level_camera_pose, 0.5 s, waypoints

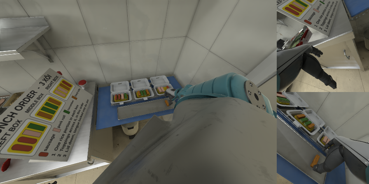R 219 559 405, 0 100 0, -22 0 98, 40, tips 15 9 125, 15 84 125, 6 43 74. L -342 587 -87, 0 100 0, 74 0 -67, 96, tips 15 12 123, 21 -106 124, 4 -106 125. Base. Head -48 49. Camera 628, 0 76 65, 100 0 0
R555640351500600500478500598040t500500500i500500500m500500500 L415647228500600500574500433096t500500500i500500500m500500500 B500500500 E500500

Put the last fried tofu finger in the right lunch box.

R555648351500600500478500598040t500501500i500499500 L414647228500600500574500433096
